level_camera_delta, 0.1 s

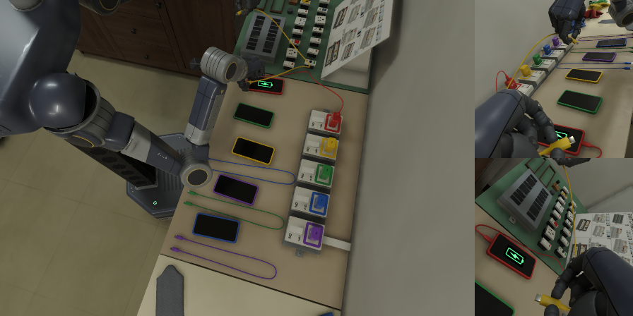R 17 694 521, 24 97 -7, 36 -2 93, 2, tips 18 35 106, 18 57 108, 7 46 62, -10 43 55, -22 42 51. L -8 695 827, -26 91 -31, -48 16 86, 2, tips 19 -33 107, 19 -55 109, 7 -46 62, -10 -43 56, -22 -42 51. Base. Camera 920, -4 93 36, 100 4 0

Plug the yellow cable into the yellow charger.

R523472475494504486498t500510494i502489493m500500499r500501499l500500499 L508472518498483497498t500490495i502514490m500500500r500500500l501499499 B500500500
